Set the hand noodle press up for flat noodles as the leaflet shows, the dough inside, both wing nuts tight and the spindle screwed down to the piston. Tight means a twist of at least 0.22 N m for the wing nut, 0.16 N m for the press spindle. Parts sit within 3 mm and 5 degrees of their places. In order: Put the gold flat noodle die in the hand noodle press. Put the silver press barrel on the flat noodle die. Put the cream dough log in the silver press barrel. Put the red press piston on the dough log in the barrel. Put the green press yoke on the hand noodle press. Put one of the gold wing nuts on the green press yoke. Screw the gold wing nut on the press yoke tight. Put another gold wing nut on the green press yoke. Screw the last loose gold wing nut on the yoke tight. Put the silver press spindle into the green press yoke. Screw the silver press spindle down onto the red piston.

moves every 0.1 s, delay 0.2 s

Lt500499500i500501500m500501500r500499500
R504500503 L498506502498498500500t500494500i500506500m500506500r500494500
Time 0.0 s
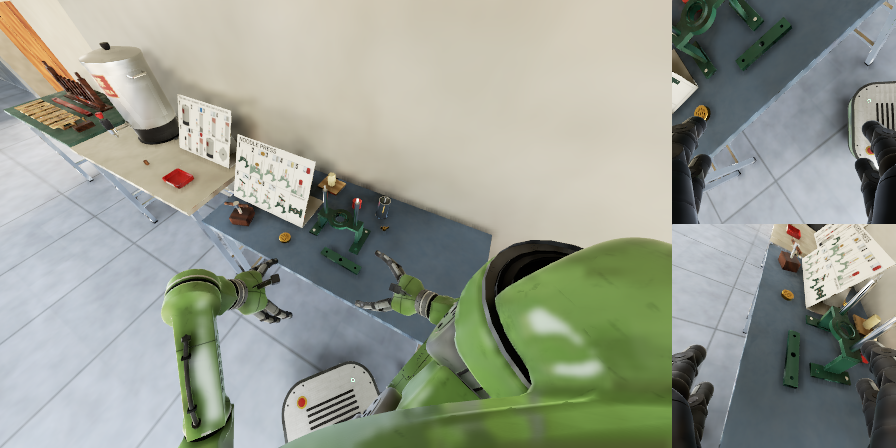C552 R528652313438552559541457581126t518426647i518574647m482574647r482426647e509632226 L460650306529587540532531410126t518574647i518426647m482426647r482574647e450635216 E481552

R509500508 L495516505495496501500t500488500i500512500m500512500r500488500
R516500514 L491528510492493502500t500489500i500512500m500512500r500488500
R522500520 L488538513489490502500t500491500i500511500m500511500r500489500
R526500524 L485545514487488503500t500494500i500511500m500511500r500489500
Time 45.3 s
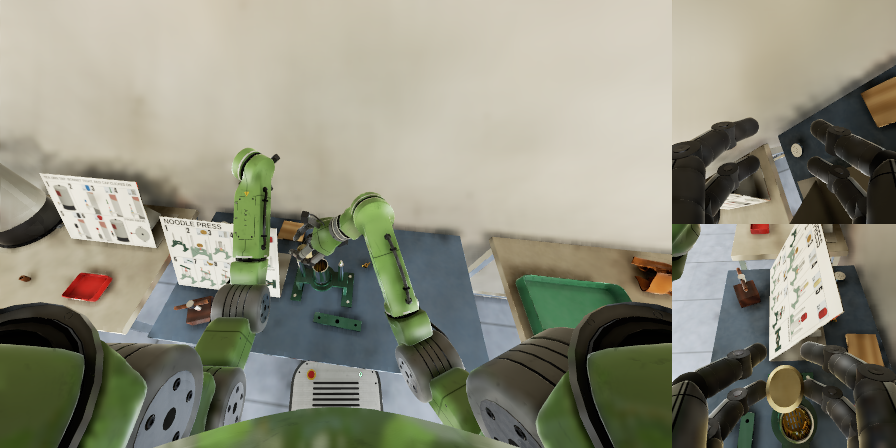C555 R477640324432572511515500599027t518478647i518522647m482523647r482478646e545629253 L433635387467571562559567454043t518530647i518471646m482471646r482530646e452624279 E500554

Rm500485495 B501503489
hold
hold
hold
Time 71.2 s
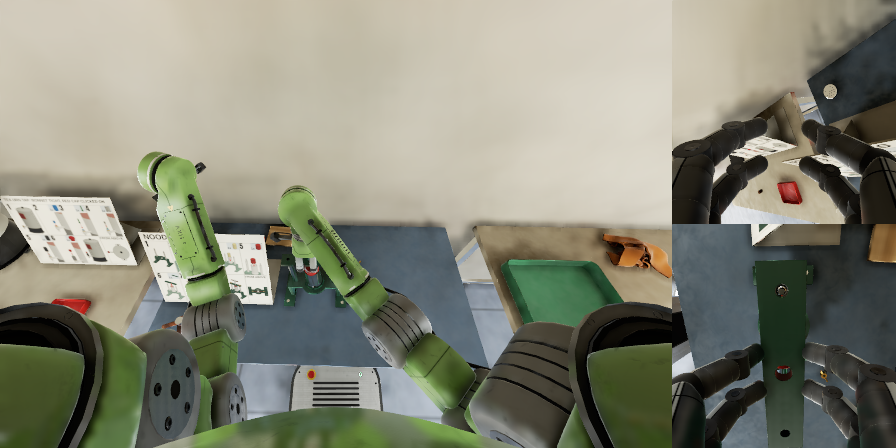C555 R482659324501600500503500600029t518477646i518523646m482522646r482477646e528615266 L386623359446571546559571461028t518522647i518478647m482478647r482522647e440625272 E500554

R501503499
R501504498
R501503499
R501503499
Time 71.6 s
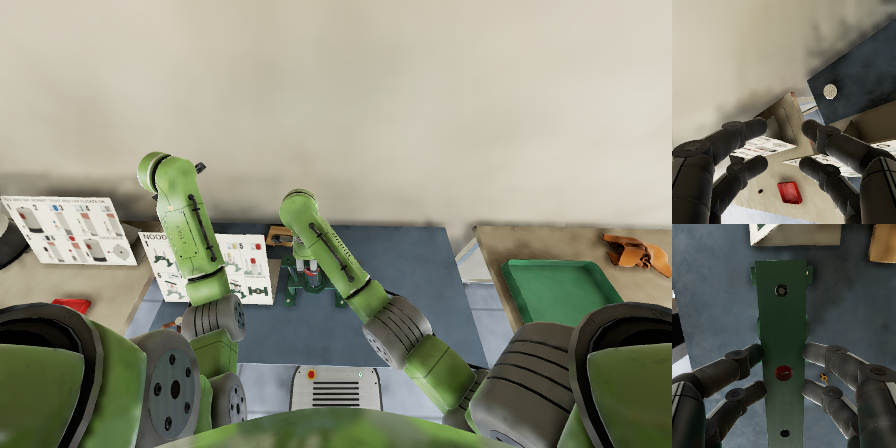C555 R482661324500600501503499600029t518477646i518523646m482522646r482477646e529617265 L386623359446571546559571461028t518522647i518478647m482478647r482522647e440625272 E500554

R501503499
R501504499
R501503499
R501502499
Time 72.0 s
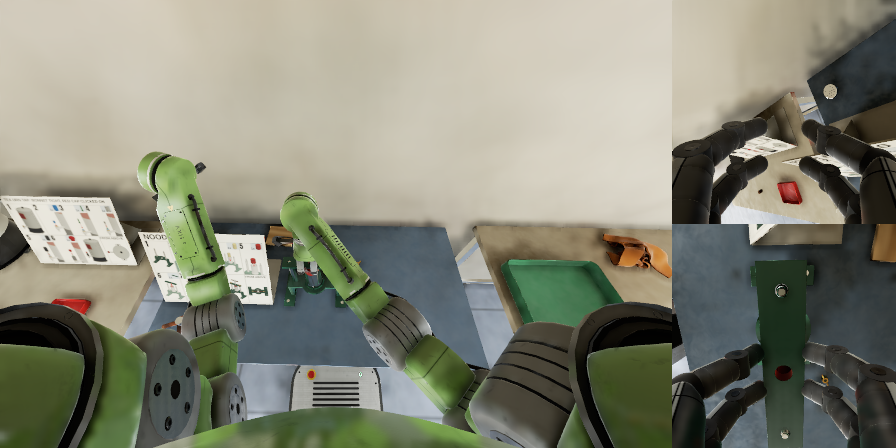C555 R482663324500600501503499600029t518477646i518523646m482522646r482477646e529618265 L386623359446571546559571461028t518522647i518478647m482478647r482522647e440625272 E500554

hold
hold
hold
hold
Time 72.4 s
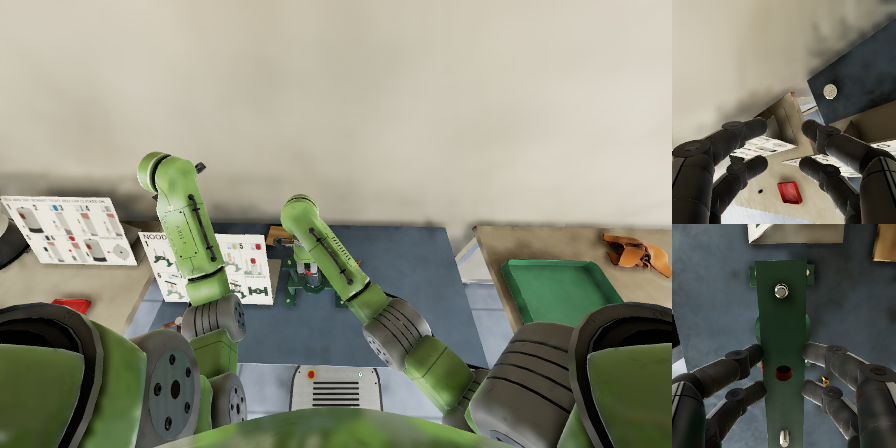C555 R481665324500600501503499600029t518477646i518523646m482522646r482477646e529619265 L386623359446571546559571461028t518522647i518478647m482478647r482522647e440625272 E500554

hold
R502497498
hold
Ri500462480m500461480r500538481
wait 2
R501500499t500514495i500479492m500479492r500521493
Rt500501500i500499500m500499500r500501500
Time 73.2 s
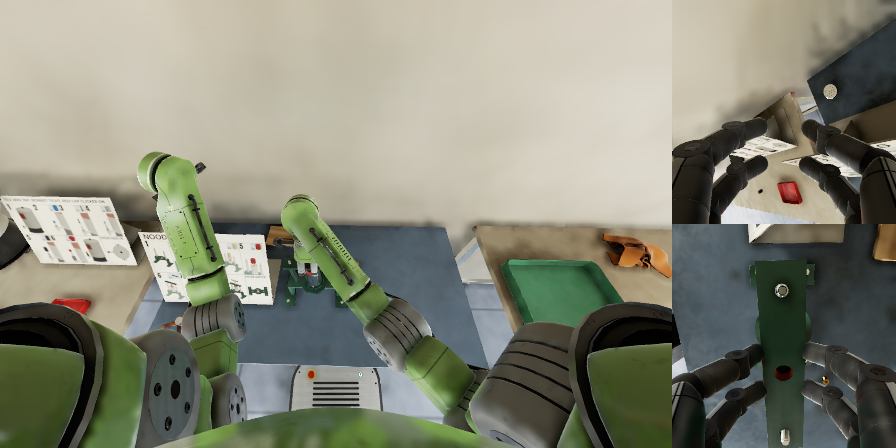C555 R482665324500600501503499600029t518477646i518522646m482522646r482477646e529619265 L386623359446571546559571461028t518522647i518478647m482478647r482522647e440625272 E500554

Rt500499500i500501500m500501500r500499500
R501499498t500499500i500501500m500501500r500499500
Rt500498500i500501500m500501500r500499500
Rt500498500i500502500m500502500r500498500
Rt500494500i500507500m500507500r500494500
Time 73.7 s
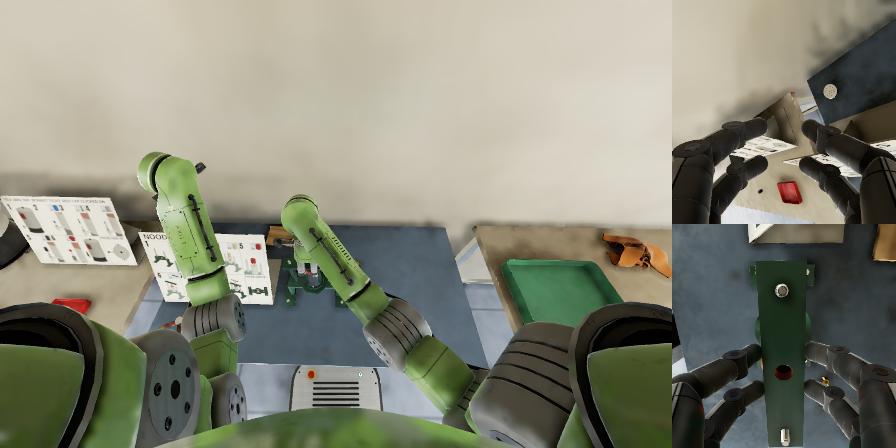C555 R482665324500600501503499600034t518475646i518525646m482525647r482475646e529619265 L386623359446571546559571461028t518522647i518478647m482478647r482522647e440625272 E500554

Rm500507500r500494500
hold
Ri500502500m500502500
Rt500499500
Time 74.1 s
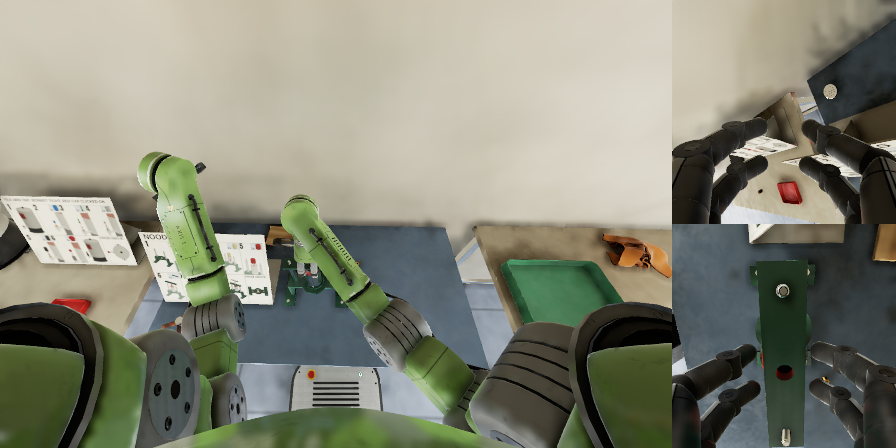C555 R482665324500600501503499600046t518469646i518531647m482531647r482469647e529619265 L386623359446571546559571461028t518522647i518478647m482478647r482522647e440625272 E500554

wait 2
R501492500
R501486501
R501482508503499501500
R502484516506497503500t500502500i500497500m500497500r500503500
R502490528510495505500t500508500i500492500m500491500r500508500
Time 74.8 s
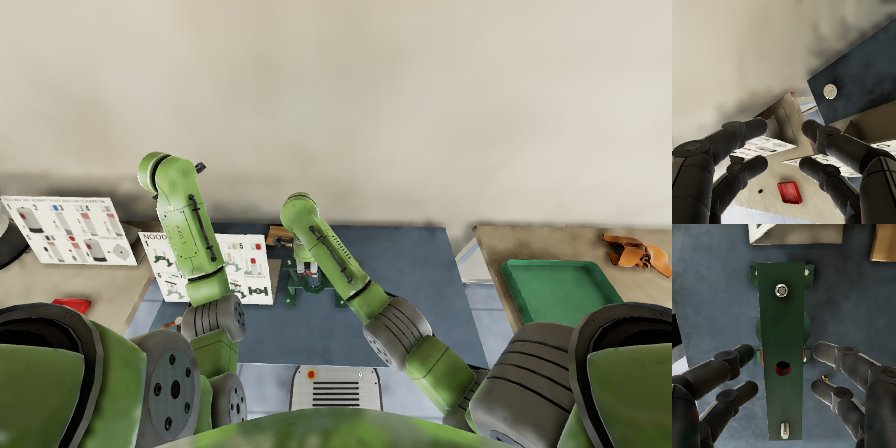C555 R482662324500600501503499600048t518468646i518532646m482532647r482468647e529617265 L386623359446571546559571461028t518522647i518478647m482478647r482522647e440625272 E500554

R503499536514494506500t500511500i500488500m500487500r500512500
R506506539516493506500t500511500i500488500m500488500r500512500
R511512536517492506500t500503500i500495499m500495499r500505499
R518519529518492506500t500512496i500483494m500482493r500517494
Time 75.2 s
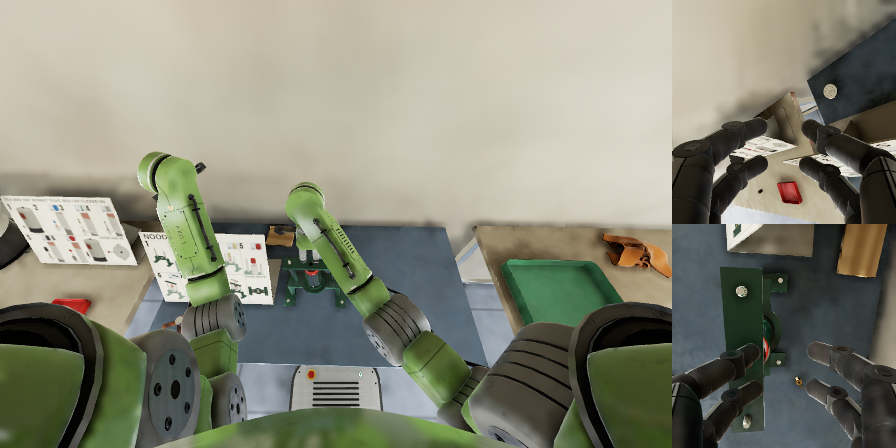C555 R482658335494599513498487599035t518475646i518526647m482525647r482475647e529620268 L386623359446571546559571461028t518522647i518478647m482478647r482522647e440625272 E500554

R525525521518493506500t500503500i500497500m500498500r500502500
R530529515516493504500t500507498i500489497m500489497r500511497
R532531513514493502500t500497502i500505503m500506503r500495503
R533533513508493500500
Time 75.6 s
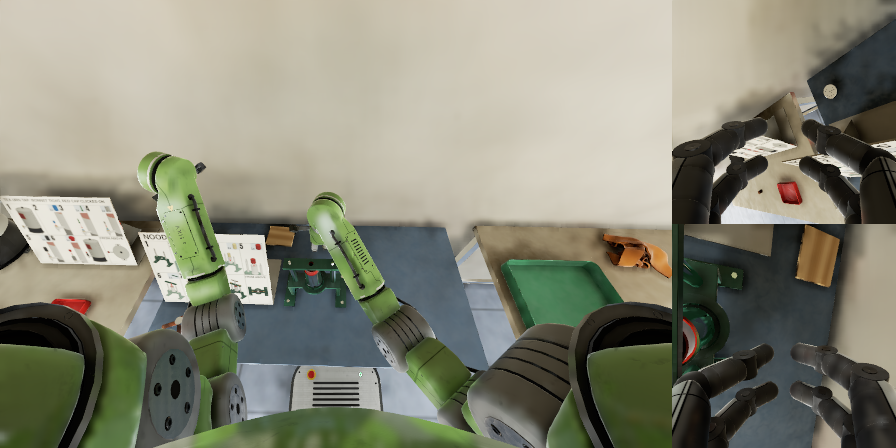C555 R488666348484593534489464593010t518486644i518512644m482511644r482488644e536630263 L386623359446571546559571461028t518522647i518478647m482478647r482522647e441625272 E500554

R532533514502493497500
R531531514496493494500
R530531512491493491500
R529530507488493490500
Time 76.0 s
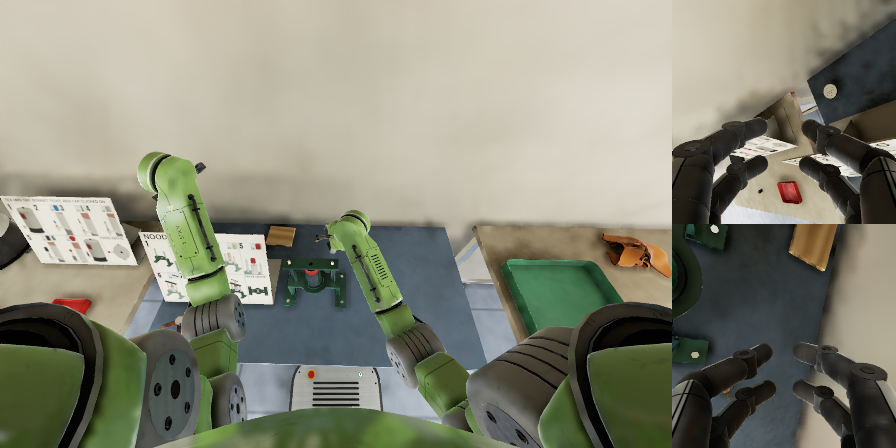C555 R501679355480588542480454587017t518483646i518516646m482516646r482484646e542636258 L386623360446570546559571461028t518522647i518478647m482478647r482522647e440625272 E500554

R529530500486493490500
R528529491485493490500
R526529486485493490500
R523529485486493491500
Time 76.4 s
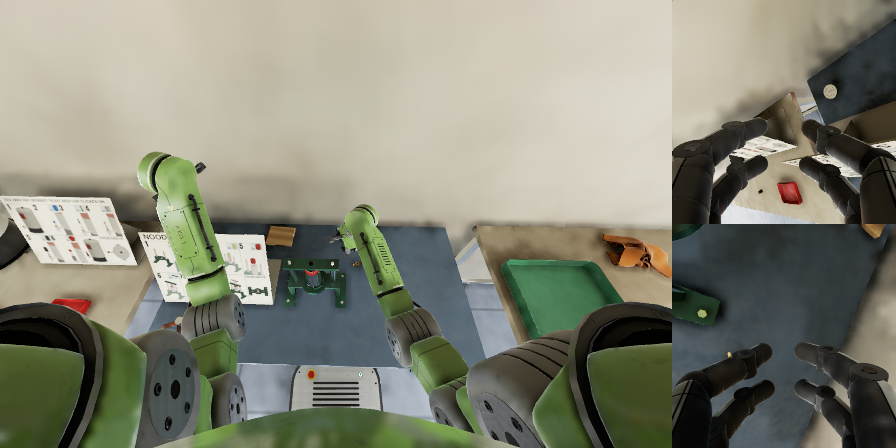C555 R513692357488596525466472590018t518483646i518517647m482517646r482484647e542635267 L386623359446571546559571461028t518522647i518478647m482478647r482522647e440625272 E500554

R520527487488494493500e499500515
R514523490491496495500e499503512 Le499500502
R508517494495498497500
R504509497498499499500
